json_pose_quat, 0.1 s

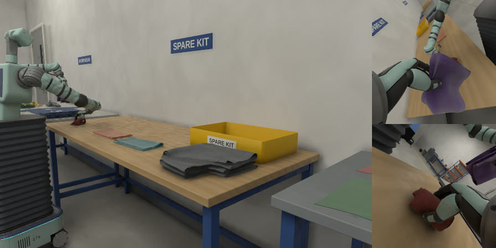R 485 16 25, -11 31 -95, -33 89 33, 36, tips 13 15 105, 17 65 106, 3 62 105. L 506 246 281, 0 0 -100, -14 99 0, 6, tips 16 -36 104, 17 -58 105, 2 -50 109. Base. Camera -705 -1923 349, 79 59 -16, 60 -80 0
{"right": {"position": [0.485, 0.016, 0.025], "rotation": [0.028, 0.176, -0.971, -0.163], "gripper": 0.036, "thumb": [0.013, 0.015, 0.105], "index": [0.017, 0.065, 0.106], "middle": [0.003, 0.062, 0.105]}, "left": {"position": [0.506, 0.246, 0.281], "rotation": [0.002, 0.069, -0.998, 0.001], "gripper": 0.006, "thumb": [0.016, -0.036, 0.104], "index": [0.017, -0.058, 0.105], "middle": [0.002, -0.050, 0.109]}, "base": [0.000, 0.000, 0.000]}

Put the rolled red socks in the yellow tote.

{"right": {"gripper": 0.027, "thumb": [0.012, 0.018, 0.105], "index": [0.017, 0.059, 0.106], "middle": [0.003, 0.056, 0.105]}, "left": {"rotation": [0.001, 0.071, -0.997, 0.001], "gripper": 0.000, "thumb": [0.017, -0.065, 0.087], "index": [0.017, -0.041, 0.099], "middle": [0.005, -0.029, 0.098]}}
